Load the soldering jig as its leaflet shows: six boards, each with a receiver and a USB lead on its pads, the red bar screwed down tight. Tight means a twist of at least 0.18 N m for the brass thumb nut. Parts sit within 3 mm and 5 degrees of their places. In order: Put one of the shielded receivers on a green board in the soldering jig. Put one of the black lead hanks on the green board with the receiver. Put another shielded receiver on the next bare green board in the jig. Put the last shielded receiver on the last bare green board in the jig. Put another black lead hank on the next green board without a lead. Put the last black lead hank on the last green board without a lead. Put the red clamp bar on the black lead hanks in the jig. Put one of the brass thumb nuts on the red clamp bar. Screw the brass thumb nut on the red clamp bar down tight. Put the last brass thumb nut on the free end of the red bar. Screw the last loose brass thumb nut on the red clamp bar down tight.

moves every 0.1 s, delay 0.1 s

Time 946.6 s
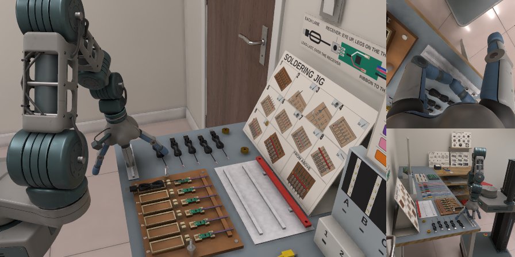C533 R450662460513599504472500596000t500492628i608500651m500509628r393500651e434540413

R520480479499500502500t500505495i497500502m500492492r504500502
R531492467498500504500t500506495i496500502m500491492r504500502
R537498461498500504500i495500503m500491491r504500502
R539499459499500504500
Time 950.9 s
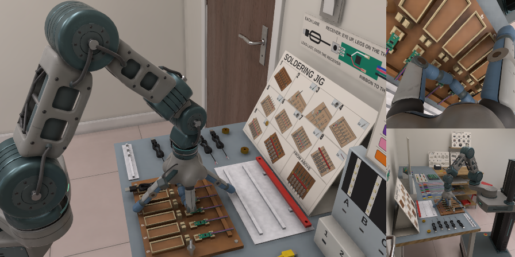C533 R491661415495600498472500596000t500492628i620500642m500509628r371500633e454542389

R500502500
R500501500
hold
hold
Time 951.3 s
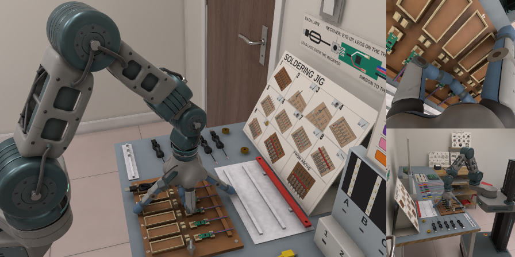C533 R491662415495600498472500596000t500492628i620500642m500509628r371500633e455543389

hold
hold
hold
R499501500
hold
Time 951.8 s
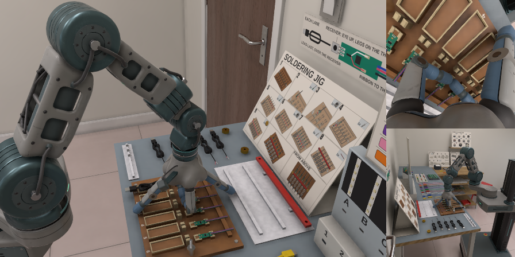C533 R491662415495600498472500596000t500492628i620500642m500509627r371500633e455543389

hold
Rt500505496i502500498m500493494r499500499
Rt500502499i501500499m500498498
Rt500499500i499500500m500501500r500500501
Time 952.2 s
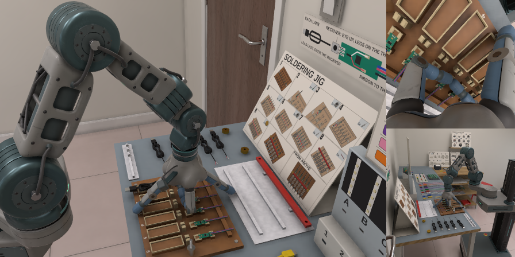C533 R491662415495600498472500596000t500492628i621500641m500509627r371500633e455542389

Rt500496500i499500501m500504500
Rt500495500m500505500
Rt500496500i502500499m500503500r502500502
Ri502500498r503500503
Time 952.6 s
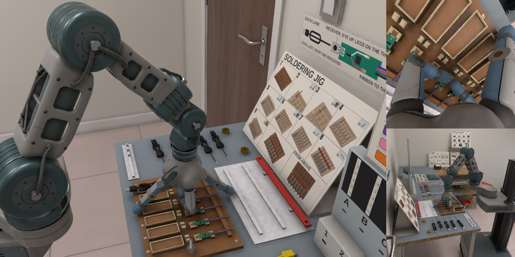C533 R491662415495600498472500596006t500488628i621500641m500513627r371500633e455543389

Rt500499499i503500498r503500503
Rr502500502
R498500499i502500498r502500502
R497500499
R498500498
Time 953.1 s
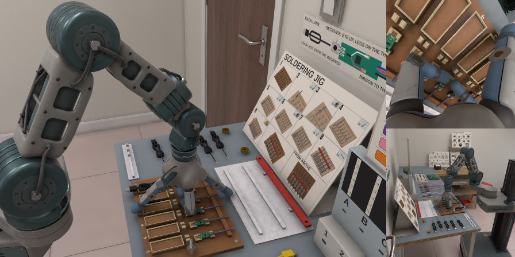C533 R490662415495600498472500596008t500486627i623500639m500513627r375500637e454542389

R500500498
R503500497
R505500498
R507500498
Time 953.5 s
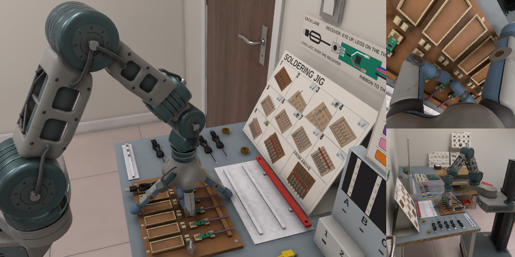C533 R491662414495600498472500596008t500486627i624500638m500513627r376500638e454542388

R507500498
R504500498
R502500499
R500500501
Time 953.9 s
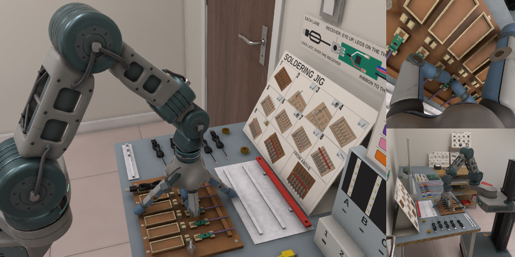C533 R493662413495600499472500596009t500486627i624500638m500515628r376500638e455543388

R499499503
R497495504
R495491503
R495486501
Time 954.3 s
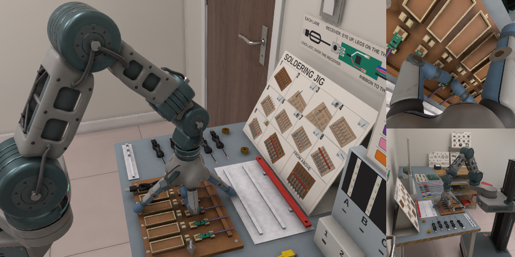C533 R492661414495600498472500596008t500486627i624500638m500514628r376500638e455543389

R496484500
R498486500
R499491500
R500496500
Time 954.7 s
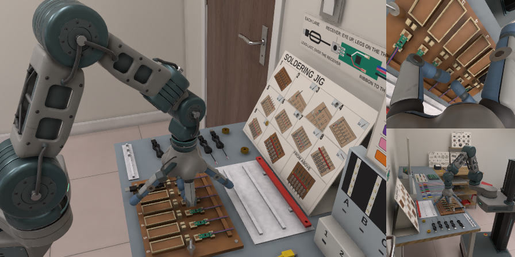C533 R491655415495600498472500596008t500486627i624500638m500514628r376500638e451540386

hold
hold
hold
R494496507
R487492515500500499500
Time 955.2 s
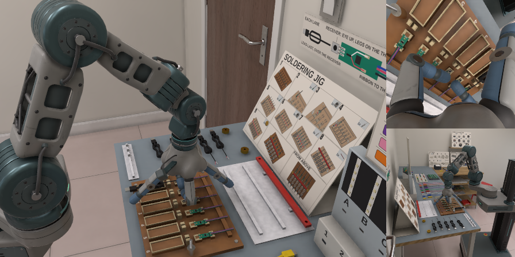C533 R491654415495600498472500596008t500486627i624500638m500514628r376500638e450539386

R477494528501500497500
R468498538501500496500
R462500545501500496500
R460500548502500496500
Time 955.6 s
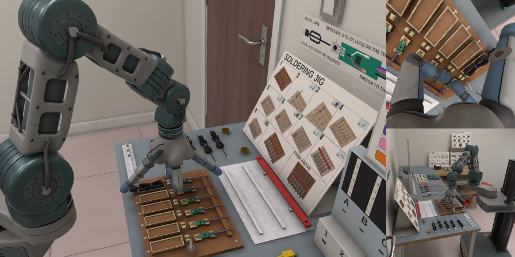C533 R482652426499600499472500596008t500486627i624500638m500514628r376500638e445537390

R460500548502500495500
R460500548502500495500
R459500548502500496500e488502525
R460500547502500496500e487505527
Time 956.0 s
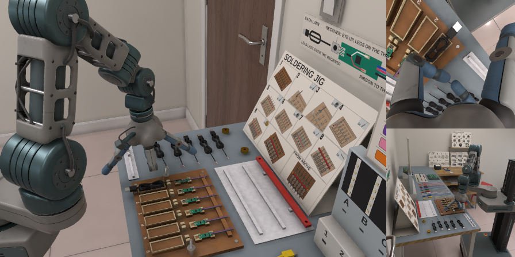C533 R467652444506600501472501596008t500486627i624500638m500514628r376500638e439536399

R464502542502499496500
R469505536501499496500
R481509523
R491512511
